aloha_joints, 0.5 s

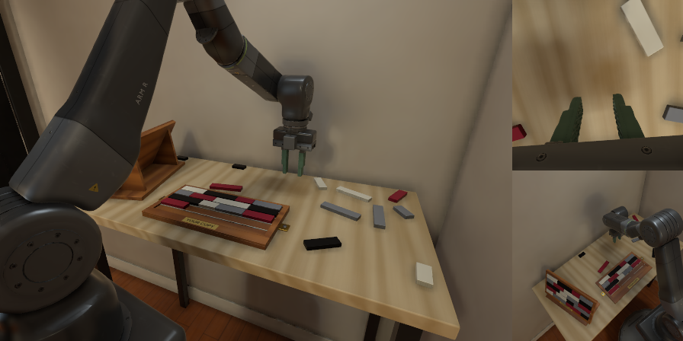R joints 4 44 71 1 62 -8, 632 -103 67, 4 1 -100, 6 -100 -1, 35. Torso joints 408. Base. Camera -20 -363 342, 80 47 -37, 51 -86 0
[0.072, 0.771, 1.243, 0.017, 1.085, -0.138, 0.32, 0.408, 0.000, 0.000, 0.000]

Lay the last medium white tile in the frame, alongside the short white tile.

[0.158, 0.987, 0.869, 0.005, 1.280, -0.667, 0.32, 0.408, 0.000, 0.000, 0.000]
